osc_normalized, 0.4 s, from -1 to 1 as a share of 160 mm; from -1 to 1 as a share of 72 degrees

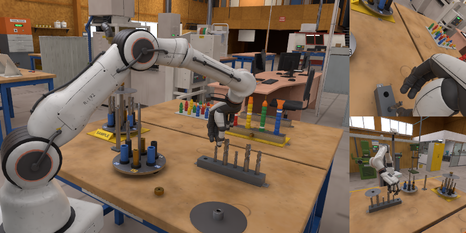R 676 -333 133, -1 0 -100, 87 50 -1, 31, tips 22 40 176, 34 92 178, 9 92 178, -14 57 94, -30 55 84. Base. Camera -401 -498 539, 91 30 -28, 32 -95 3

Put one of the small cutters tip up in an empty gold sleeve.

[-0.007, -0.003, -0.051, 0.000, 0.000, 0.000, 0.67, -0.001, 0.024, 0.006, 0.000, -0.019, 0.006, 0.000, -0.035, 0.001, 0.000, 0.000, 0.000, 0.000, 0.000, 0.000, 0.000, 0.000, 0.000]
